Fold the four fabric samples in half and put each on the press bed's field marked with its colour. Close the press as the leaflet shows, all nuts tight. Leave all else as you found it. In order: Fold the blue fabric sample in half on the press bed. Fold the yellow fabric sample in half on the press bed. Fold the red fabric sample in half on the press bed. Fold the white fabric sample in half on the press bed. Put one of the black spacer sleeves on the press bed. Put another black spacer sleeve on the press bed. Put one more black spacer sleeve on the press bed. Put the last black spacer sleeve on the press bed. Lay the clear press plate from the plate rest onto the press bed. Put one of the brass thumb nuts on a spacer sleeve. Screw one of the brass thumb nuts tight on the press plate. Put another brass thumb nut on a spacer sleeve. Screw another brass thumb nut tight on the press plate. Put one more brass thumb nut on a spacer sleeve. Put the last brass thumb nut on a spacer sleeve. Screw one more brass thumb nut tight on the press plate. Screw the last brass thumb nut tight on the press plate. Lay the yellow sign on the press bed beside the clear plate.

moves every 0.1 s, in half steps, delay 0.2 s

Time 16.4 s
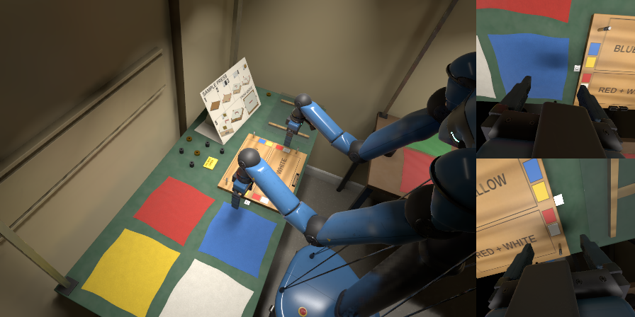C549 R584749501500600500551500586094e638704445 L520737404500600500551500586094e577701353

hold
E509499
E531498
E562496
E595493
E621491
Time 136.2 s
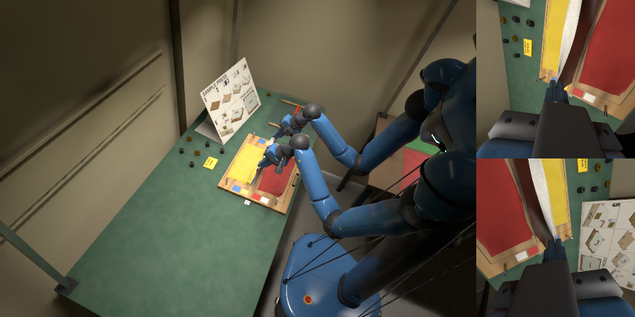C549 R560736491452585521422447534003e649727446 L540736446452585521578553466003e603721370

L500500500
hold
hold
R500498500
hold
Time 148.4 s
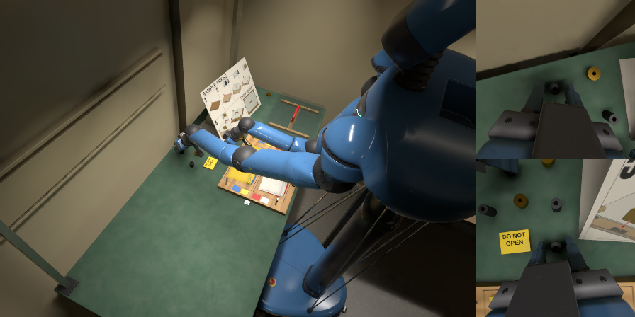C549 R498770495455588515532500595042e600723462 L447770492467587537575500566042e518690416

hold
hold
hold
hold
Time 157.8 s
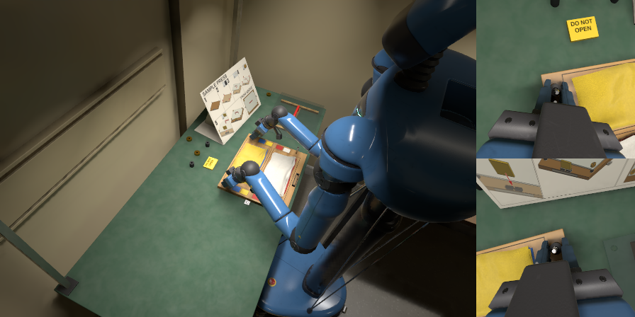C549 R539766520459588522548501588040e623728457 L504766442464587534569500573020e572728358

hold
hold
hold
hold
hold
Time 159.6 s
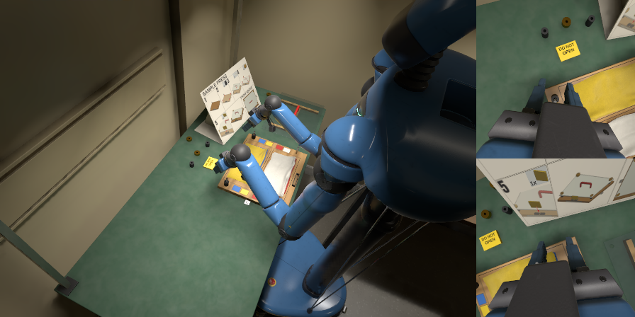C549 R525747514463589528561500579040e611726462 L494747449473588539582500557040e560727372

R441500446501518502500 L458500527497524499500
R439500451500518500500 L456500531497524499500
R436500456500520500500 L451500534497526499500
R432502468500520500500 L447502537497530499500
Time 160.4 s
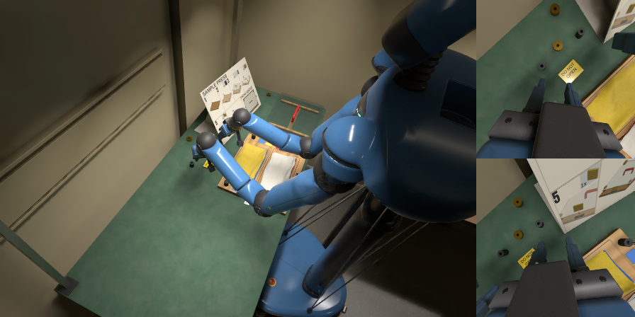C549 R495748499473588540583500556040e587717461 L473748464492590542598500518040e537717390

R442508524501514502500 L463508524497522499500
R457508521501510502500 L472506519499516498500
R469506518500508500500 L482504512500512500500
R482502512500506500500 L490502507
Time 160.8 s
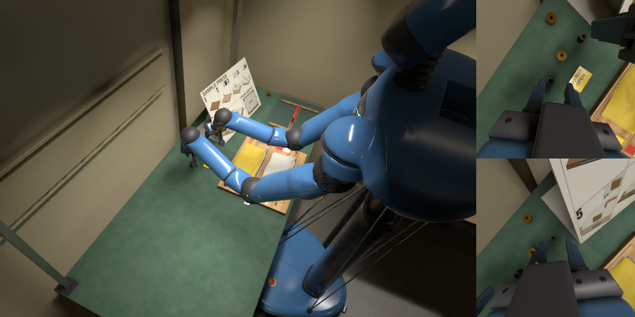C549 R481751504479588543589499545040e573708463 L464751470501591541600499499040e526709397

L495500503500502500500
R500498500 L500500500
hold
R500500500
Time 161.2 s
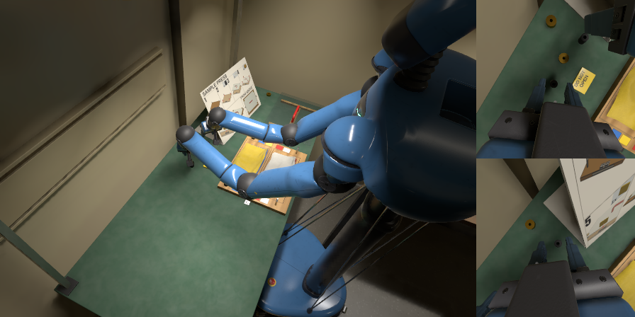C549 R479751505480588544590499543040e569705464 L463751471502591541600499497040e524708398

R500506500 L500504500
R500514500 L500514500
R501524502499500503500 L502526499498500501500
R501536502 L503536501
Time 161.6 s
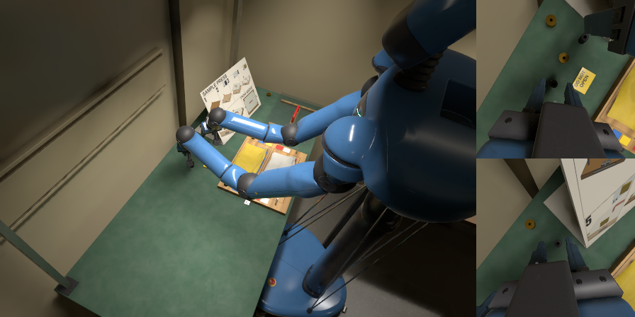C549 R479752505480588544590499543040e569705464 L463753471502591541600499497040e524708398

R501544502 L503544501501500502500
R501546502 L500546500
R500546500 L499546498
R500546500 L499546498
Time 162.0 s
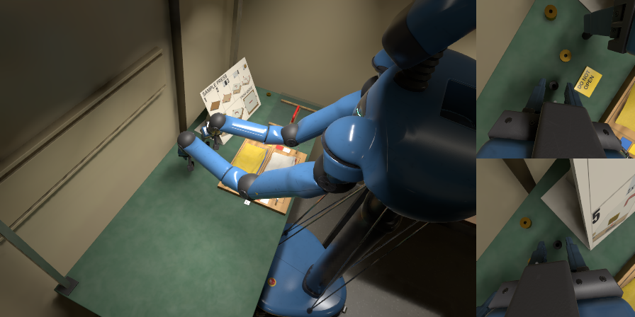C549 R479762506479587544590500543040e570706464 L463762471501591541600500497040e525709397

R500538500 L502540499
R500526500 L500526500
R502512499 L500512500
R502504499
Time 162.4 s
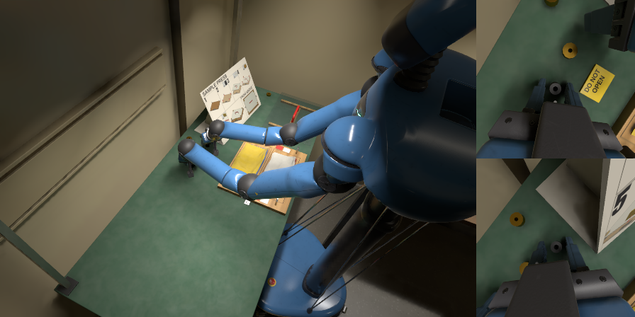C549 R479770506479587544590500543040e569705464 L463771471501591541600500497040e525708397

hold
hold
hold
R500500500500500500460 L500500500498500501460
hold
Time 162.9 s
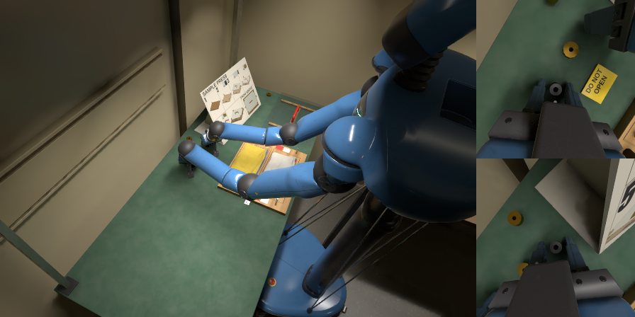C549 R479771506479587544590500543040e569705464 L463771471501591541600500497040e525708397

L500500500500500500500
hold
L502498499
hold
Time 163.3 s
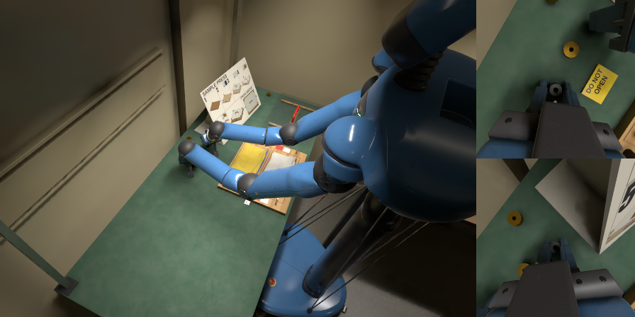C549 R479771506479587544590500543021e569705464 L463771471501591540600500497021e525708398

hold
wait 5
R502482499 L500484500
R503464501 L500466500
R504446499 L503448498
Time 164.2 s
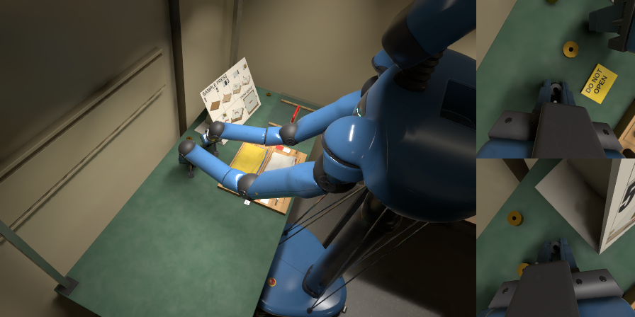C549 R479769506479587544590500543021e569705464 L463770471501591541600500497021e525708397

R509434499500498500500 L508436495500498500500
R524432496500494500500 L523432487500494500500
R543436493500490500500 L536436479500490500500
R558442491500490500500 L551444472499488498500
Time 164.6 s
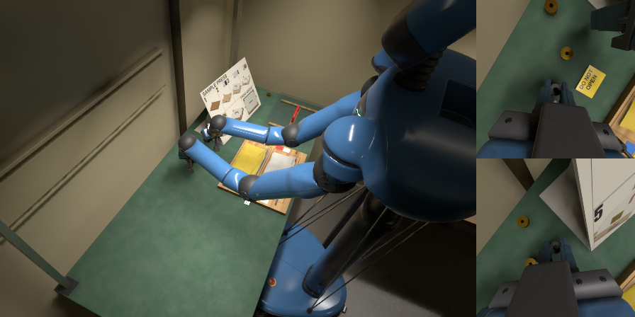C549 R481758505478587543590501545021e574709464 L464758470500591541600501499021e528711396

R569452488500490500500 L561452465499488498500
R574468492502488499500 L563466461500488500500
R579480496501486497500 L565478460502484499500
R580490502499480498500 L565490460501478497500
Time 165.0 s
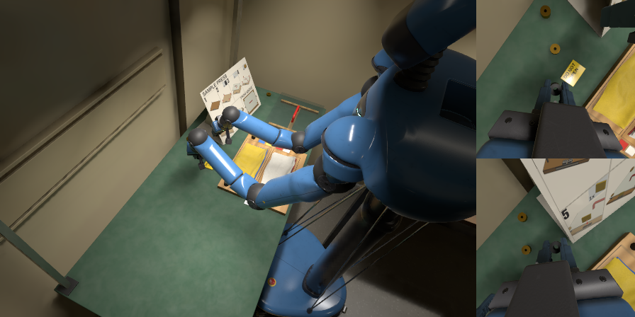C549 R494746503474587541585501552021e587717462 L476747463496591540600501508021e538718389

R579496508500474500500 L563496461499474498500
R579498515500472500500 L561498462500472500500
R580498520500474500500 L557498463500472500500
R579498525502476499500 L554498465499474498500
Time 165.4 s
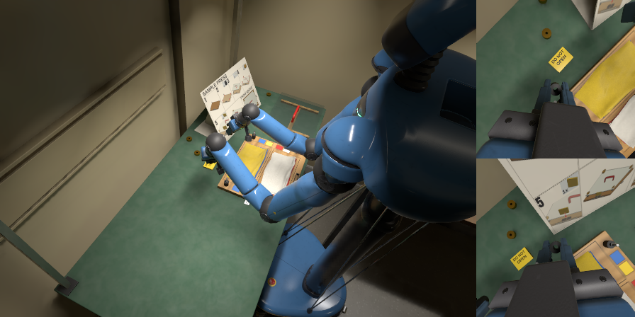C549 R512744504467587536575501566021e603724461 L490744454489591539597501525021e551724380

R576500529502476499500 L551500464499474498500
R573500531500478500500 L547500467500476500500
R572500534500478500500 L544500469500478500500
R563500531499482498500 L540500474500480500500
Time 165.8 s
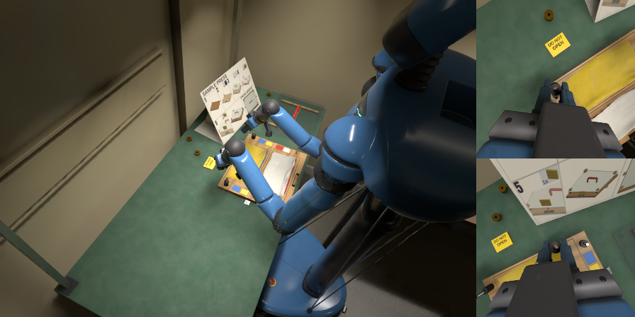C549 R529744510461587529561501579021e617727459 L502744446481591536589500545021e562727371

R554500527501486497500 L534500478500482500500
R540500521502488499500 L522500483499488498500
R527500516500492500500 L514500488499492498500
R513500508500496500500 L507500493
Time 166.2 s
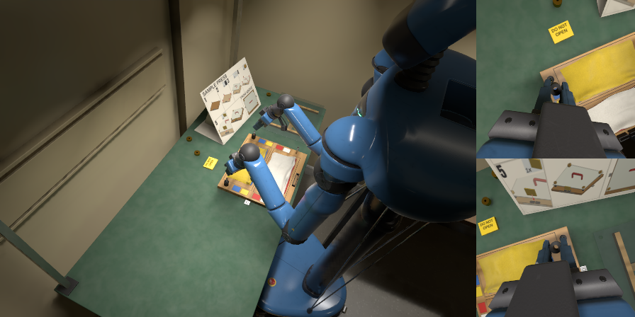C549 R543743516458587524550501587021e623728457 L510744440476591533582501557021e567728365

hold
hold
hold
hold
B496499500
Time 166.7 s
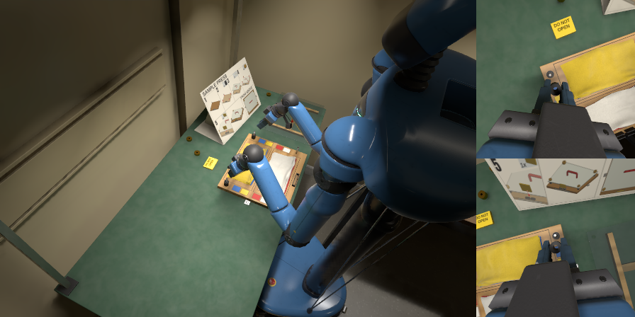C549 R545743518457587523547501588021e624728457 L511744439476592532581500559021e568728364

B486498500
B472496499
B459494499
B449492499
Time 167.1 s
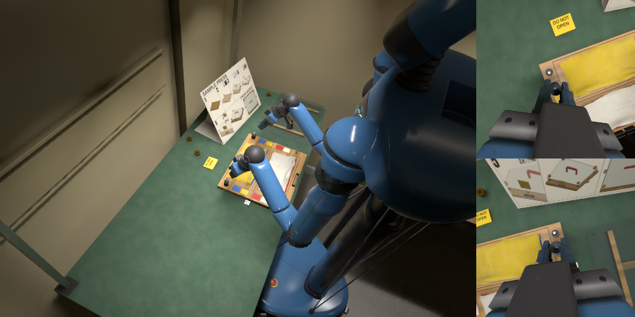C549 R552744515458588522548501588021e629728454 L518745436477592532581500559021e574728362

B444492499
L504498499 B443492499
B449493499
B457494499
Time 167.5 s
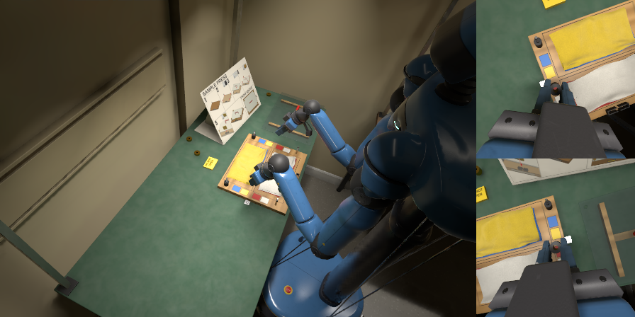C549 R574743505457587523548501588021e652728444 L540744427476591532581501559021e596728352

B469495499
B483497500
hold
hold
